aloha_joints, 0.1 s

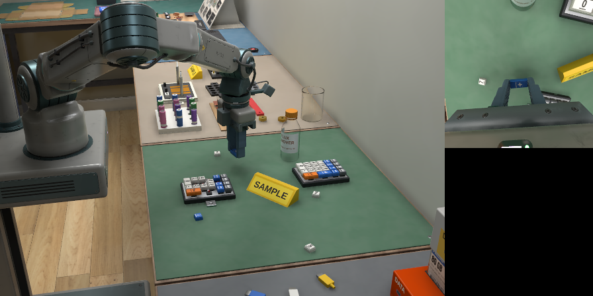R joints -119 -62 -105 119 -71 65 32, 491 -58 54, 0 0 -100, 30 -95 0, 34. Torso joints 478. Base. Camera 249 -1245 652, 15 88 -44, 98 -18 -2
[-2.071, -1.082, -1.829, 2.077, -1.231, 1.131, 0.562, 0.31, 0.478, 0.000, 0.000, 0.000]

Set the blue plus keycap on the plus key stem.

[-1.934, -1.108, -1.786, 2.136, -1.265, 1.160, 0.145, 0.26, 0.478, 0.000, 0.000, 0.000]
